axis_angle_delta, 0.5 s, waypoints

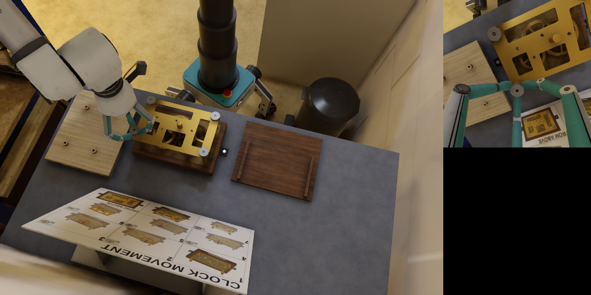R 184 -565 112, 0 1 -100, 86 -51 0, 18, tips 0 -16 199, 13 8 199, -13 8 199. Base. Camera 573 -717 872, -23 30 -93, 79 61 0

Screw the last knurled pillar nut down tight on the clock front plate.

position: 0.2 0.1 0.0; rotation: -0.05 0.10 -0.99 1.0; gripper: 0.4; thumb: 0.0 1.0 -0.3; index: -1.4 -0.8 -0.5; middle: 1.6 -0.8 -0.6
base: 0.0 0.1 0.0
